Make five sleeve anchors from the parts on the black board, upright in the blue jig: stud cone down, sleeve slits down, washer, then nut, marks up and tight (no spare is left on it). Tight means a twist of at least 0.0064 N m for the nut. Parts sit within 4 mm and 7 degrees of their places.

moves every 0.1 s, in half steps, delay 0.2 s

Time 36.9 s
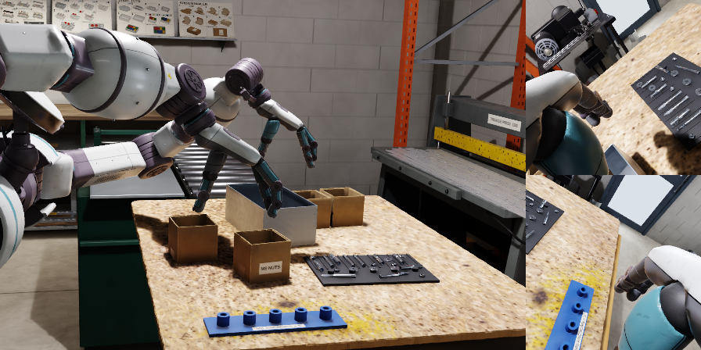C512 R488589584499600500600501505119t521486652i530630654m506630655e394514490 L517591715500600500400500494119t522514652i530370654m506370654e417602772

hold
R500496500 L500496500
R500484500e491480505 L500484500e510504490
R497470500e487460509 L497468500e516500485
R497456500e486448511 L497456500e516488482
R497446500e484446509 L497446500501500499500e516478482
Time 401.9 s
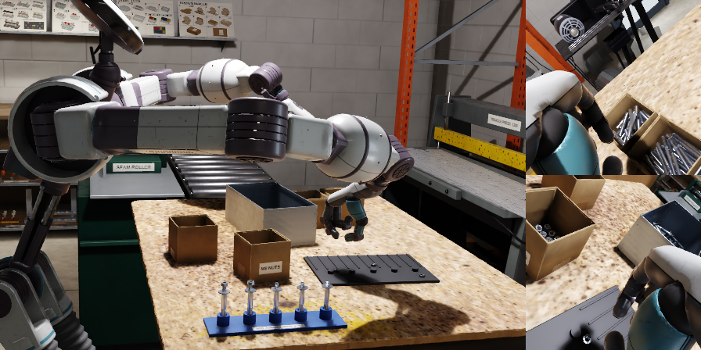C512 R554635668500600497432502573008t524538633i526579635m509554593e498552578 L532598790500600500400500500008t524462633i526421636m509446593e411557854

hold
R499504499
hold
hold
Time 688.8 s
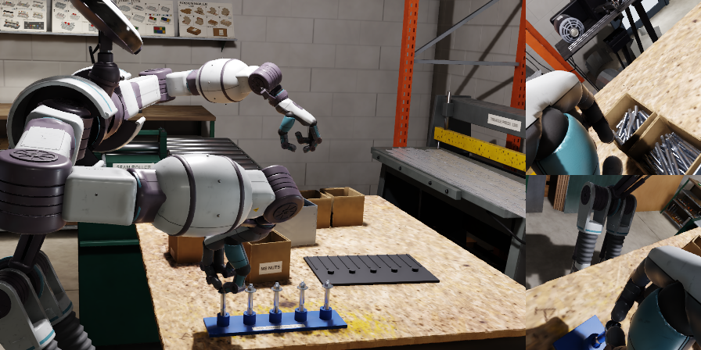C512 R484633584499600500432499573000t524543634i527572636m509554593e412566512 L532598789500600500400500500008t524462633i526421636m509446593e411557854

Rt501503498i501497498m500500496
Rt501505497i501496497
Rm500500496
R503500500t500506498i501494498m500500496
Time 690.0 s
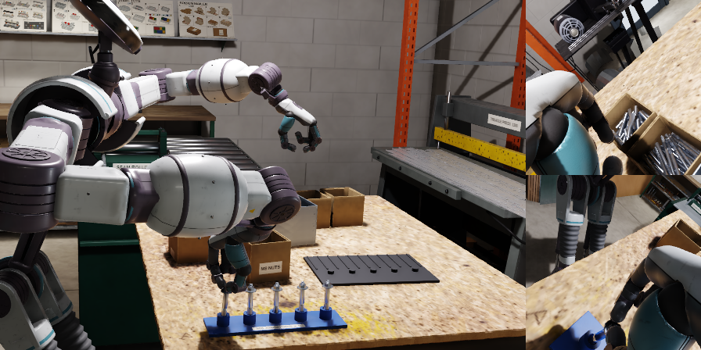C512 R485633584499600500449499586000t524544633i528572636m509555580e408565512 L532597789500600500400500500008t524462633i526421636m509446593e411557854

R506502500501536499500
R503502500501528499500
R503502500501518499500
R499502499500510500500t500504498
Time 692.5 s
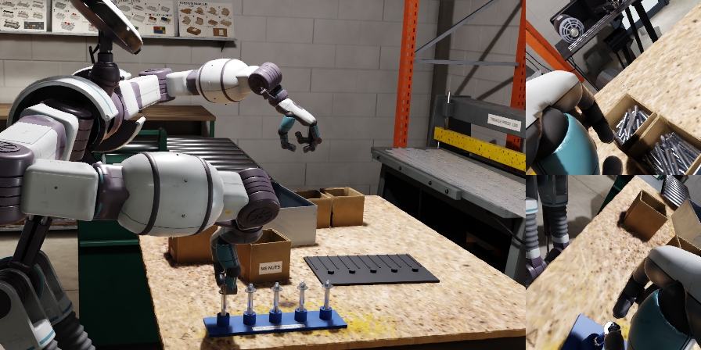C512 R484633584499600500475500597009t524538633i526578636m509554591e398563511 L532598789500600500400500500008t524462633i526421636m509446593e411557854

R500488500
R503474500
R516468502
R542476510
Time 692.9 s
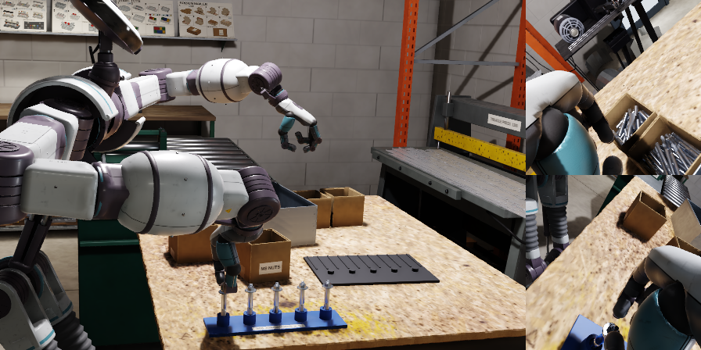C512 R484631584499600500475500597008t524538633i526578636m509554593e398562511 L532598789500600500400500500008t524462633i526421636m509446593e411557854

R563490515500502500500
R570498516
R560500515e556504507
R544502511e542500507
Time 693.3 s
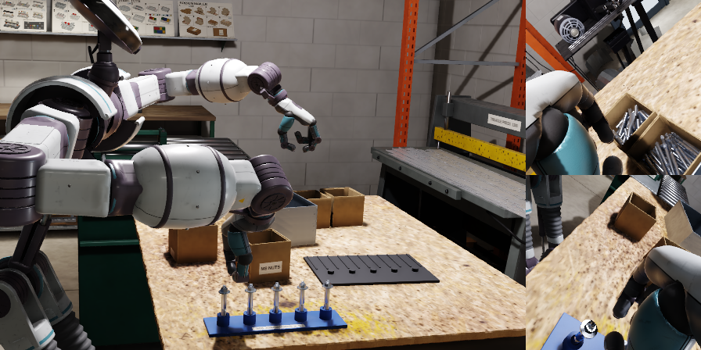C512 R494627586499600500476500597008t524538633i526578636m509554593e408565512 L532598789500600500400500500008t524462633i526421636m509446593e411557854

R531498507499502499500
hold
hold
hold
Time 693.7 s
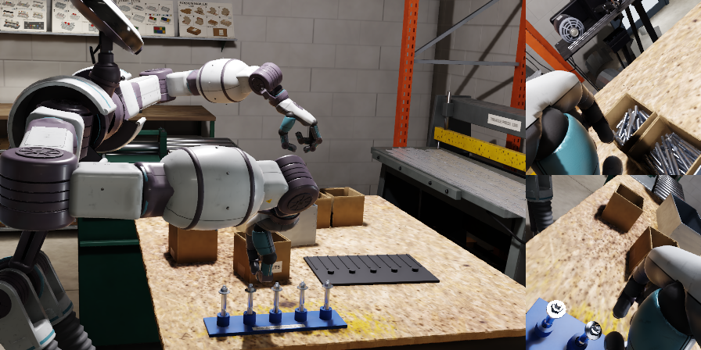C512 R502627588498600500477500597008t524538633i526578636m509554593e416565513 L532598789500600500400500500008t524462633i526421636m509446593e411557854

hold
R483510497501506499500
R469520493501510499500
R472528493500508500500
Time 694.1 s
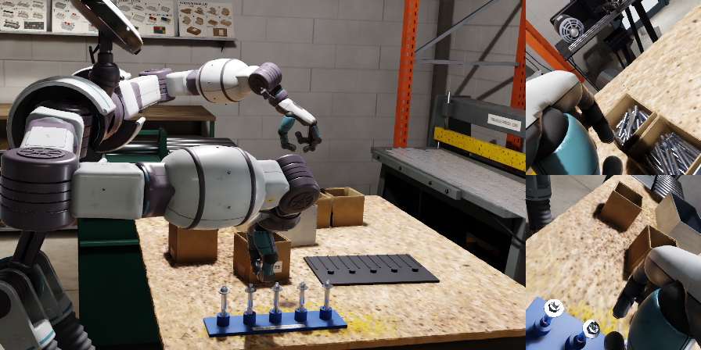C512 R502627588499600500477500597008t524538633i526578636m509554593e414565513 L532598789500600500400500500008t524462633i526421636m509446593e411557854

R486528497
R496520498
R501508501
R501502501
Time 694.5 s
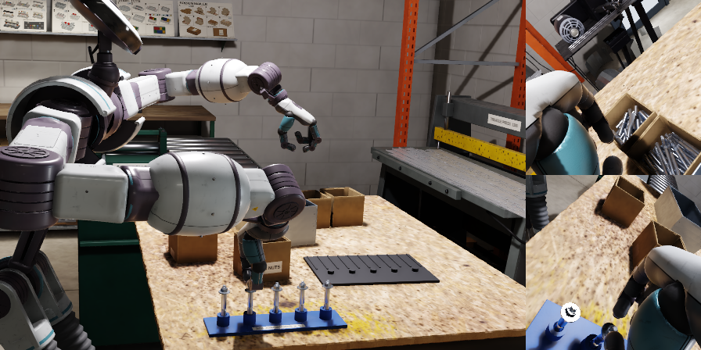C512 R497633587499600500482500598008t524538633i526578636m509554593e409565512 L531597789501600500400501500008t524462633i526421636m509446593e411557854

hold
hold
hold
R500498500
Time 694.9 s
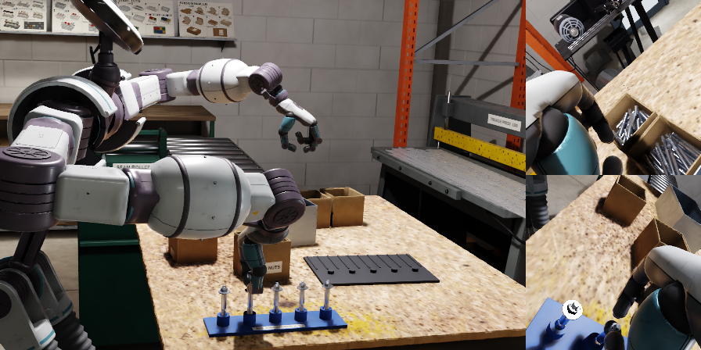C512 R497633587499600500482500598008t524538633i526578636m509554593e409565512 L532598789500600500400500500008t524462633i526421636m509446593e411557854

R500498500
hold
hold
Rt500502500i500498500
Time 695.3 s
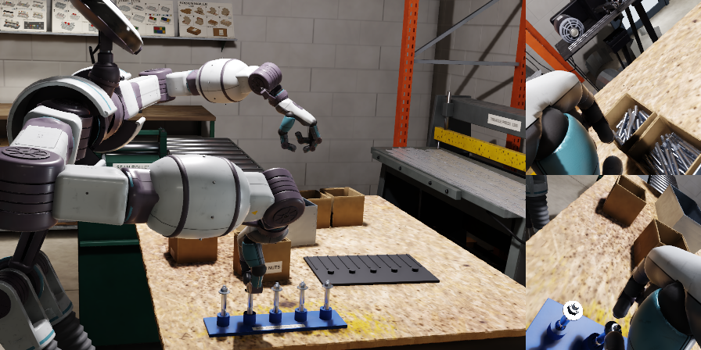C512 R497633587499600500482500598008t524538633i526578636m509554593e409565512 L532598789500600500400500500008t524462633i526421636m509446593e411557854

Rt500505500i500495500
hold
Rt500504500i501495500
Rt500503500i501495500
Rt500503500i501495500
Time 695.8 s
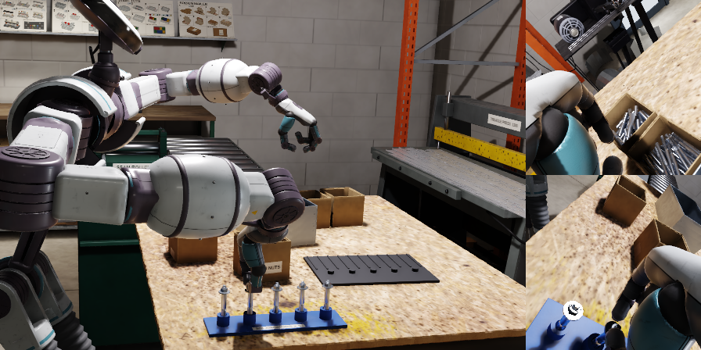C512 R497633587499600500482500598001t524542633i527573636m509554593e409565512 L532598789500600500400500500008t524462633i526421636m509446593e411557854

Rt500499499i500499499
Rt500501498i500497498m500500499
Rt501504497i501496497m500499496
Rt501503498
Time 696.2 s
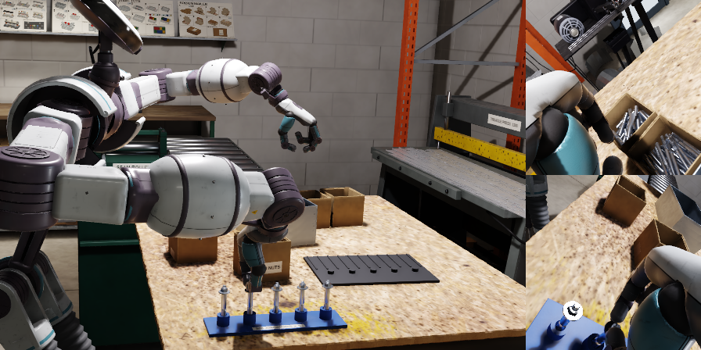C512 R497633587499600500482500598000t524542633i527571635m509554593e409565512 L532598789500600500400500500008t524462633i526421636m509446593e411557854

Rt500502499i500498499m500500496
R503500500500502500500m500500496
R507500502500506500500m500500496
R508500503500510500500m500500497
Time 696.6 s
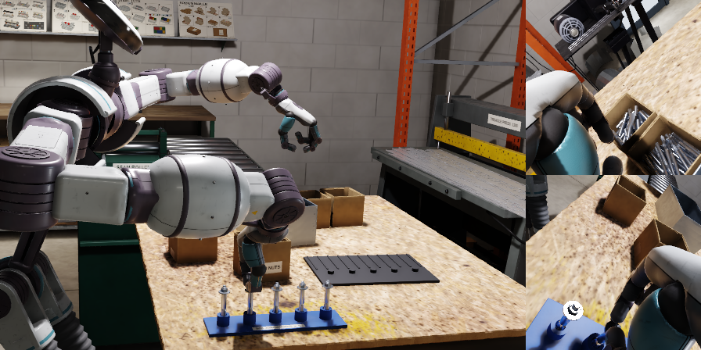C512 R497633587499600500483500598000t524543633i527571635m509554587e409565512 L532598789500600500400500500008t524462633i526421636m509446593e411557854

R507500502500516500500
R506500500501524499500
R503500500501530499500
R503500500500532500500
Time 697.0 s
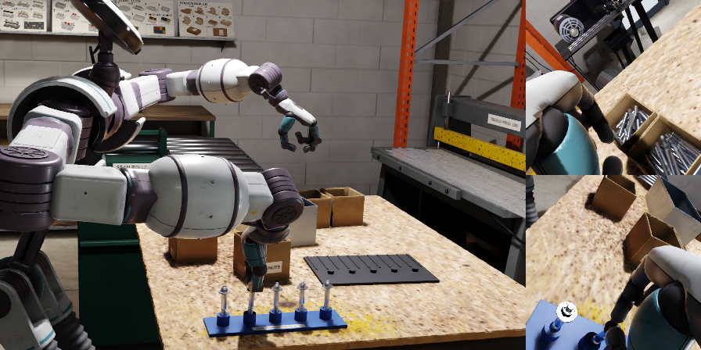C512 R499633587499600500492500600000t524543633i527571635m509554584e409565512 L532598789500600500400500500008t524462633i526421636m509446593e411557854

R501500499500534500500
R501500499500534497500
R503500500500534497500i500497499m500501499
R500500500501526499500t500503500
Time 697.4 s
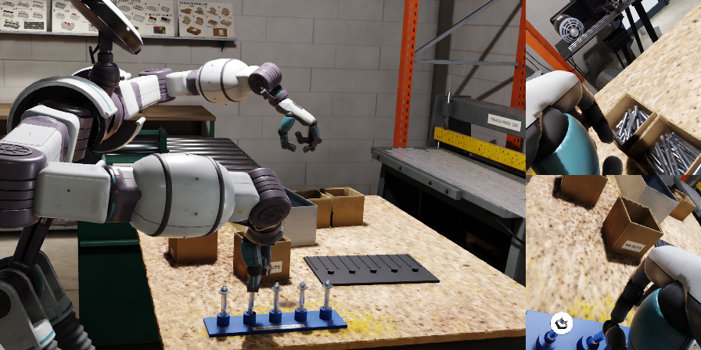C512 R499633587499600500519500598000t524543633i527571635m509554584e401564511 L532598789500600500400500500008t524462633i526421636m509446593e411557854

R500500500501516499500m500501499
R496500498t500503499
R490500498m500500499
R490500498t500504498i501496498
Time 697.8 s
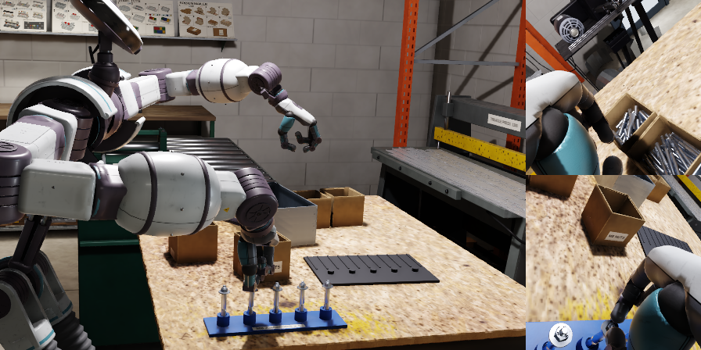C512 R499633587499600500532500595000t524543633i527571636m509555583e396563511 L532598789500600500400500500008t524462633i526421636m509446593e411557854

R492500497m500500498
hold
hold
hold
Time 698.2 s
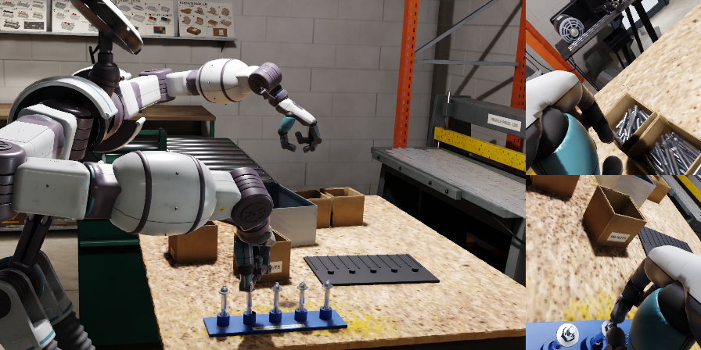C512 R498633587500600501532500595000t524543633i527570635m509555581e394562511 L532598789500600500400500500008t524462633i526421636m509446593e411557854

Rt500502499i500498499
Rt500500501i500499500
Rt500499500i500501500
hold
Rt500498500i500502500
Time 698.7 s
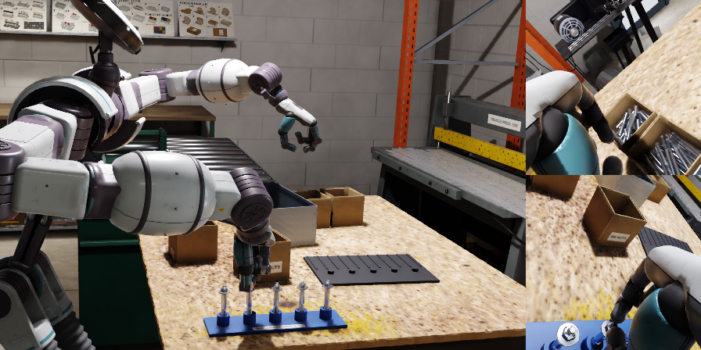C512 R498633587500600501532500595000t524543633i527570636m509555581e394562511 L532598789500600500400500500008t524462633i526421636m509446593e411557854

Rt500497500i499504500m500500503
Rt500494500i499507500m500499507
Rt500496500i499506500m500500508
Rm500500507
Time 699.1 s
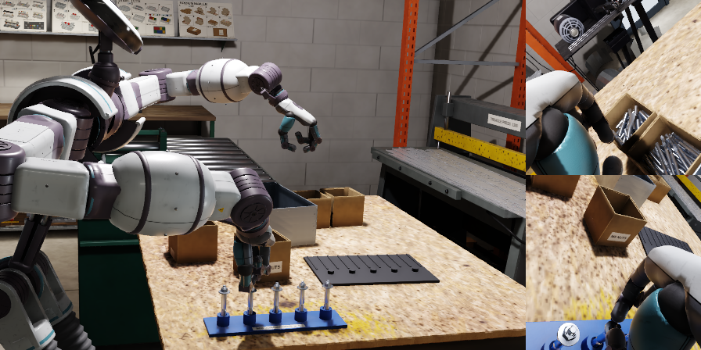C512 R498633587500600501532500595003t524540633i527574635m509555583e394562511 L532598789500600500400500500008t524462633i526421636m509446593e411557854

Rm500500505
Rt500501500
hold
R500498500
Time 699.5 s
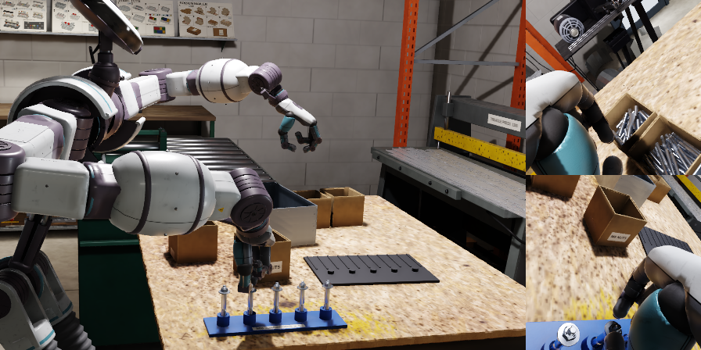C512 R498633587500600501532500595009t524537633i526578636m509554592e394562511 L532598789500600500400500500008t524462633i526421636m509446593e411557854

R499494501
R501482501500498500500
R504468502499496501500
R517468503499486501500
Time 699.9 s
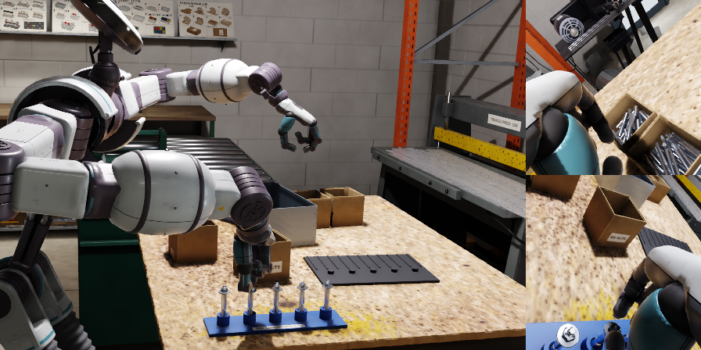C512 R498631587500600501531500595008t524538633i526578636m509554592e394562511 L532598789500600500400500500008t524462633i526421636m509446593e411557854

R536482510500468500500
R551496513500456500500
R556502513500454503500
R553500513499456501500e596510517
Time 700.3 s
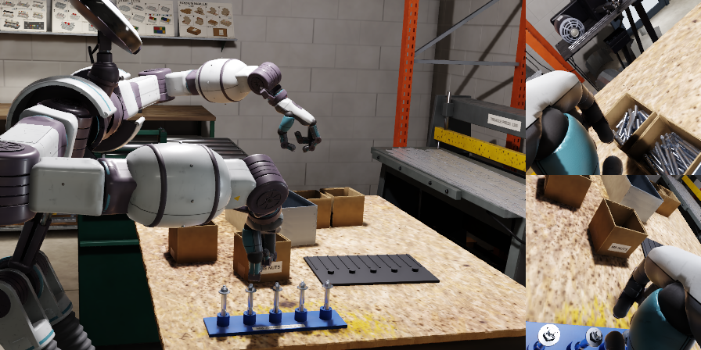C512 R504627588500600500512500599008t524538633i526578636m509554592e406564512 L532597789500600500400500500008t524462633i526421636m509446593e411557854

R545500513500462500500e584508520
R534498510500470500500
R521500508499478501500
R515500505497486500500
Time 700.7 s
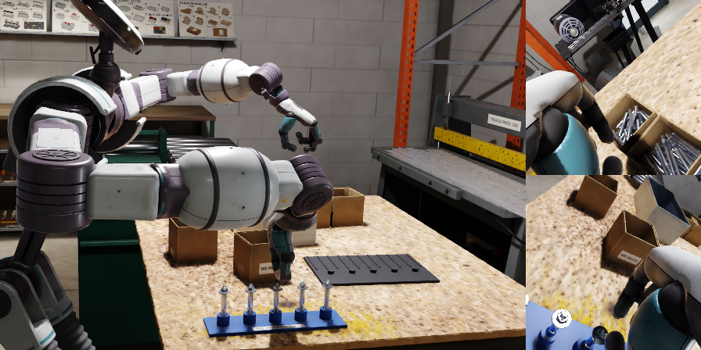C512 R513627591499600501484499599008t524538633i526579636m509554592e424567515 L532597789500600500400500500008t524462633i526421636m509446593e411557854

hold
R503500500500498500500
hold
hold
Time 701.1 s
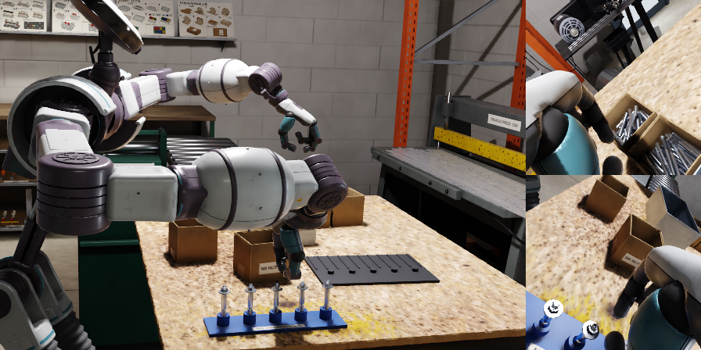C512 R516627591499600500477500597008t524538633i526579636m509554592e428567517 L532598789500600500400500500008t524462633i526421636m509446593e411557854

R493504498500484500500
R487506498500468500500
R486508497500458500500
R486508497499454501500
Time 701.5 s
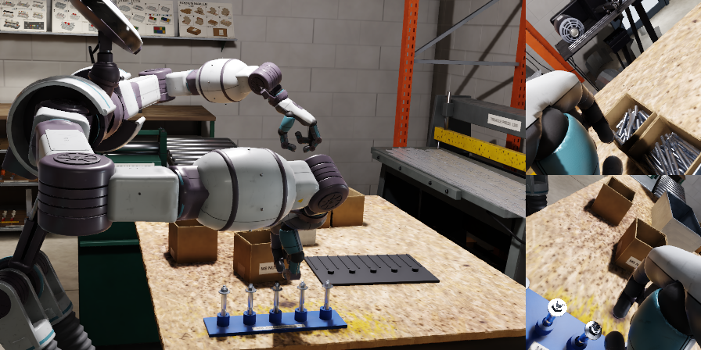C512 R514628591500600501466499594008t524538633i526579636m509554592e430568517 L532597789500600500400500500008t524462633i526421636m509446593e411557854

R484512498499454501500
R484516498499458501500e531500512
R490522498499472501500e518500508
R497522500
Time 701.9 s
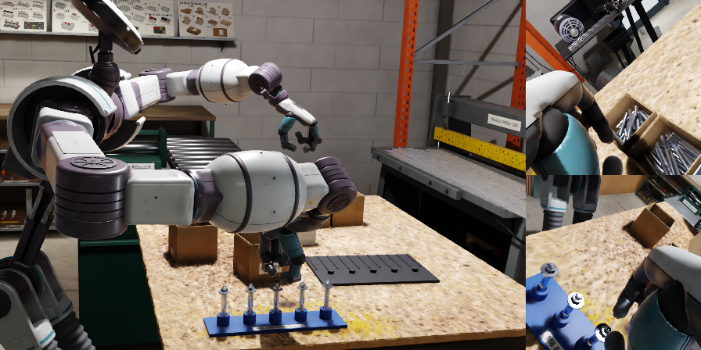C512 R511630590499600501438499578008t524538633i526579636m509554592e435569519 L532598789500600500400500500008t524462633i526421636m509446593e411557854

R500518500
R499508499
hold
hold
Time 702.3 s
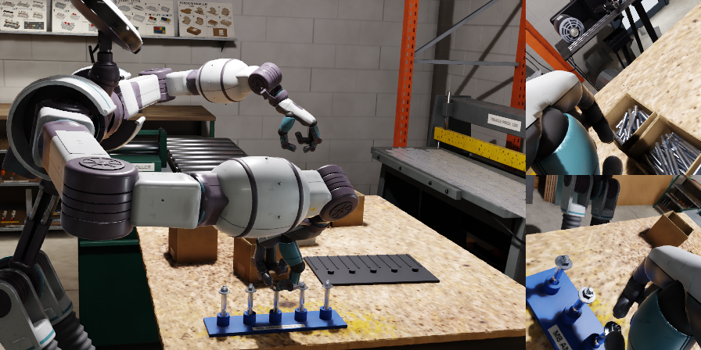C512 R510633590499600500434499575008t524538633i526579636m509554592e437570520 L532598789500600500400500500008t524462633i526421636m509446593e411557854

Rt500501500i500498500
Rt501505500i501495500
Ri501495500
Rt500504500i501495500
Rt500503500i501495500
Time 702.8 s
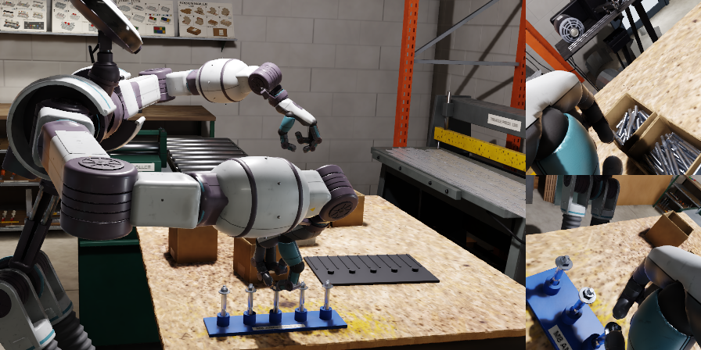C512 R510633590499600500434499575003t524541633i527575636m509554592e436570520 L532598789500600500400500500008t524462633i526421636m509446593e411557854

Ri500495500
Rt500499499i500499499
Rt500502497i500497497m500500498
Rt501505497i501496497m500499496
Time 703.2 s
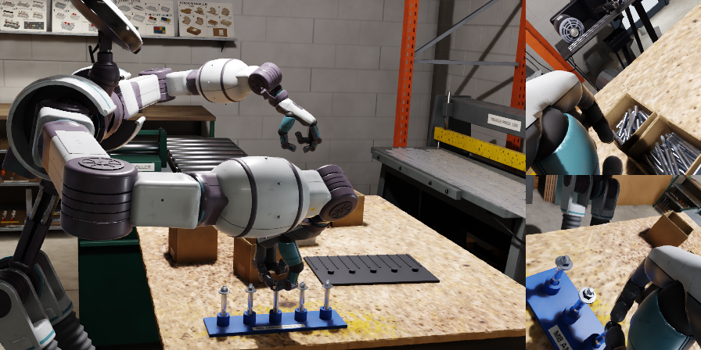C512 R510633590499600500434499575000t524543634i527572637m509554592e436570520 L532598789500600500400500500008t524462633i526421636m509446593e411557854

hold
Rt501506498i501495498m500500496
R504500502500502500500m500500496
R508500503500506500500i501494497m500500496
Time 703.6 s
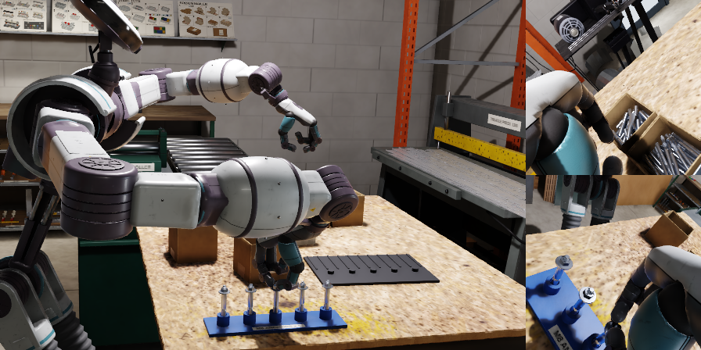C512 R510633590499600500434499575000t524542633i527572635m509553589e436570520 L532598789500600500400500500008t524462633i526421636m509446593e411557854

R508500503500510500500m500500496
R507500502500514500500
R506500500500522500500m500500496
R506500500500530500500
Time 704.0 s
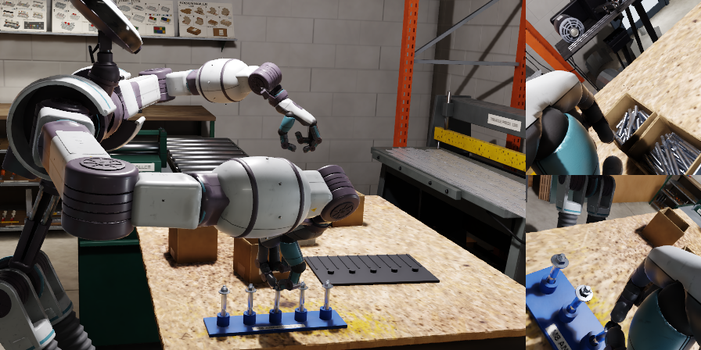C512 R512633591499600500438499579000t525542633i527571635m509554583e436570520 L532598789500600500400500500008t524462633i526421636m509446593e411557854

R504500499500534500500
R504500499501534499500m500502498
R503500500500534497500
R503500500501534499500
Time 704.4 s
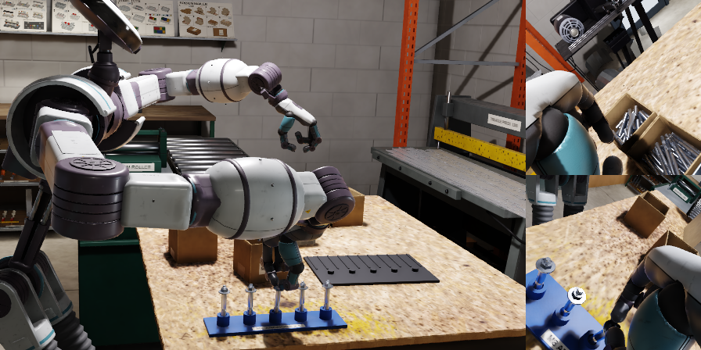C512 R512633590498600500457500590000t525542633i527571635m509554580e431570518 L532597789500600500400500500008t524462633i526421636m509446593e411557854

R503500500501526499500
R500500500501516499500
R496500498
R492500497500502500500
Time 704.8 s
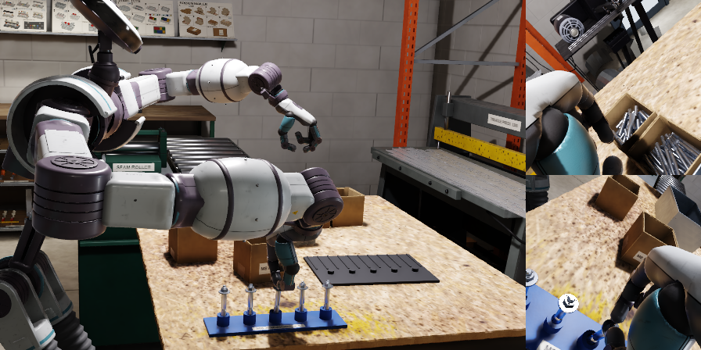C512 R513633591499600500477500597000t525542633i527570635m509556579e426569516 L532597789500600500400500500008t524462633i526421636m509446593e411557854

R490500498
R492500497
hold
hold
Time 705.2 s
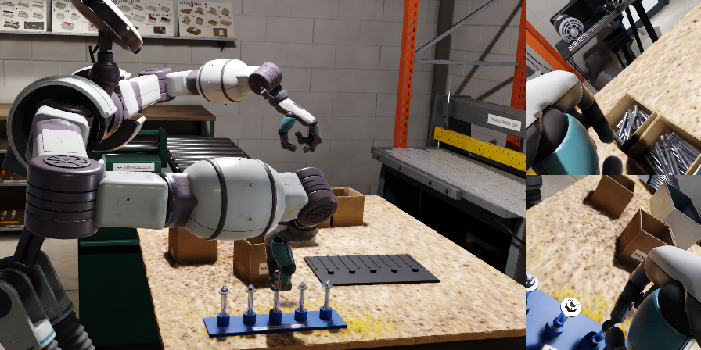C512 R511633590499600500479500598000t525542633i527570635m509556579e423569515 L532598789500600500400500500008t524462633i526421636m509446593e411557854

hold
Rt500505498i500497499
Rt500502499i500499500
Rt500499500i500501500
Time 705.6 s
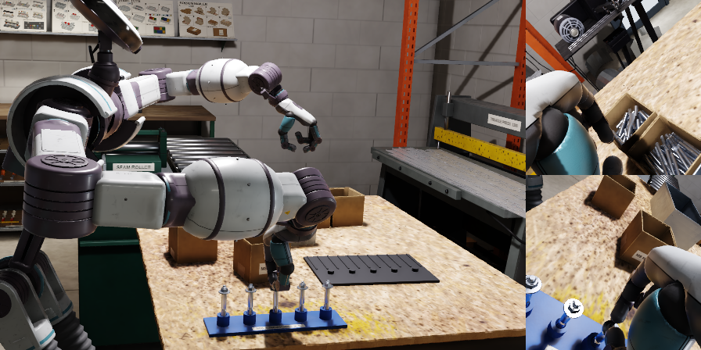C512 R511633590499600500479500598000t525542633i527570635m509556579e423568515 L532598789500600500400500500008t524462633i526421636m509446593e411557854

hold
Rt500498500i500501500
Rt500497500i500505500m500499504
R499500501t500495500i499507500m500499508
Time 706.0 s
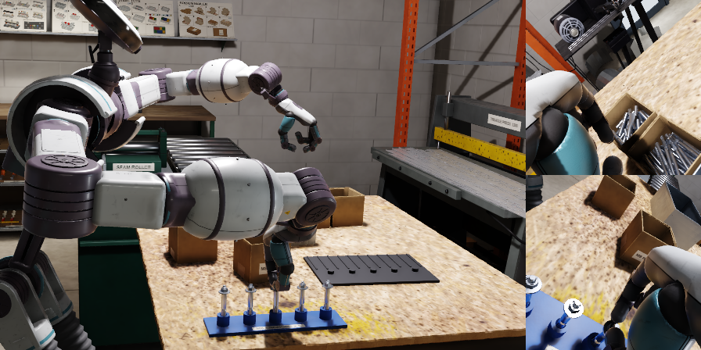C512 R511633590499600500478500598001t525542633i527571635m509556579e423569515 L532598789500600500400500500008t524462633i526421636m509446593e411557854

Rt500497500m500498509
Rm500500508
Rm500500506
hold
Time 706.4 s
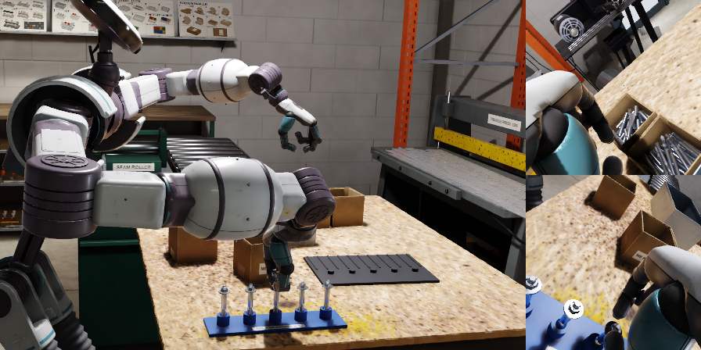C512 R511633590499600500478500598008t524538633i526578635m509554589e423568515 L532598789500600500400500500008t524462633i526421636m509446593e411557854

hold
R500498500
R500494500m500501501
R500490500
R503478500
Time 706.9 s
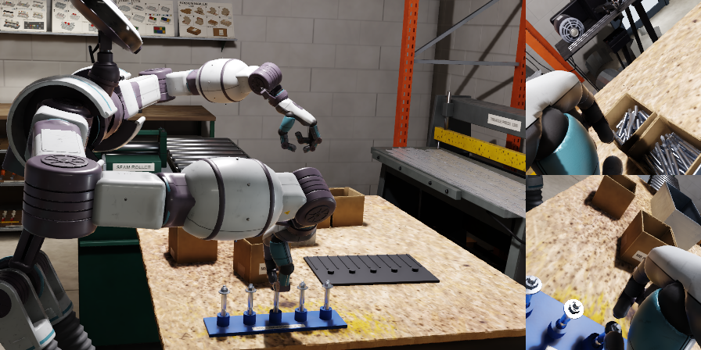C512 R511633590499600500478500598008t524538633i526578635m509554592e423568515 L532598789500600500400500500008t524462633i526421636m509446593e411557854

R511468503
R536472510500498500500e538494511
R562488516i500501501
R570498516
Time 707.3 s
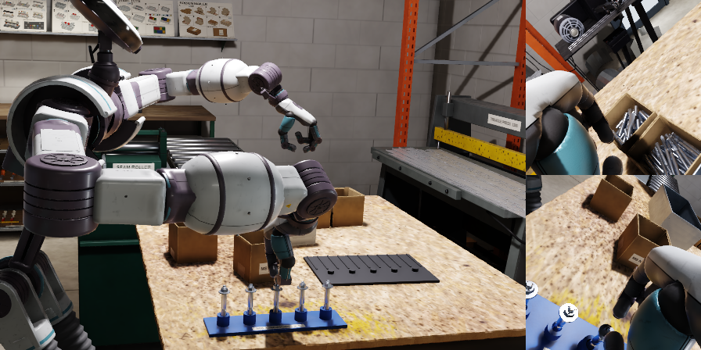C512 R512628590499600500478500598009t524538633i526578635m509555593e426568516 L532597789500600500400500500008t524462633i526421636m509446593e411557854

R562500516
R546500511
R532500508499498499500
R516500502
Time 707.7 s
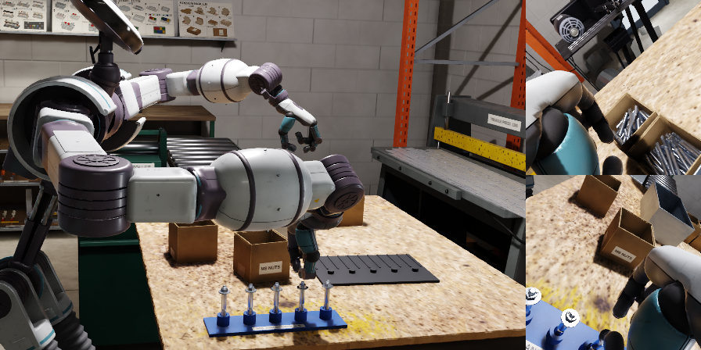C512 R525627593499600500478499597009t524538633i526579636m509555593e436569520 L532598789500600500400500500008t524462633i526421636m509446593e411557854

hold
R500500500
hold
R500500500500498500500
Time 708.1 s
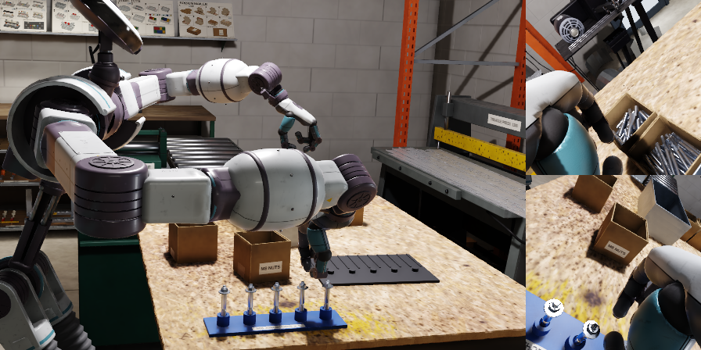C512 R529627594499600500477500597009t524538633i526579636m509555593e441570522 L532598789500600500400500500008t524462633i526421636m509446593e411557854

R496502498500484500500
R490504498500466500500
R490504498500456500500e531498515
R489504500500452500500
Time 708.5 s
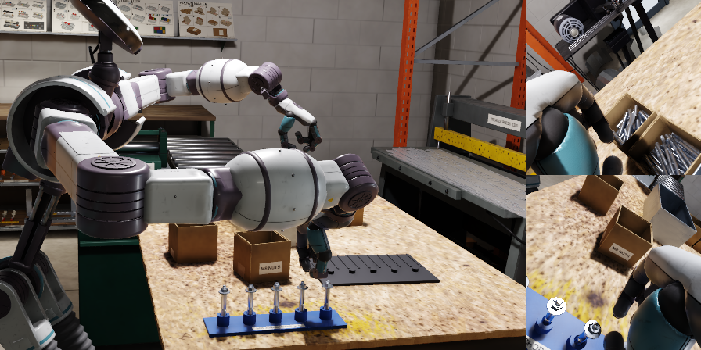C512 R528628594500600500465500594009t524538633i526579636m509555593e443570523 L532597789500600500400500500008t524462633i526421636m509446593e411557854

R489504500499450501500
R487508498499450501500
R487508498499450501500
R487512498499454501500
